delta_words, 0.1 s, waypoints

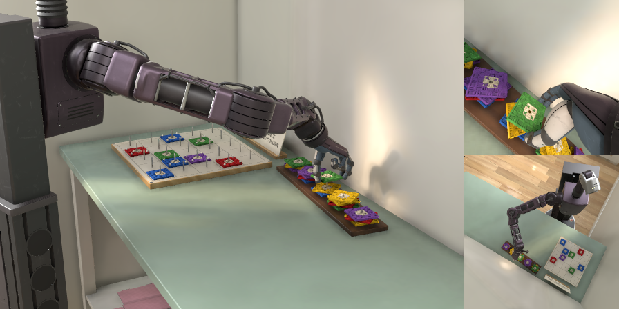R 230 655 1639, 0 100 0, 93 0 37, 55, tips 13 5 104, 20 72 105, 5 73 105, -8 34 51, -18 33 46. Base. Camera 717, 0 34 94, 100 1 0

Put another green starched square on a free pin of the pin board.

R left 69 up 15 away 29 ccw 14 close 14t500507500i500497500m500497500r500500500l500500501 B500500500
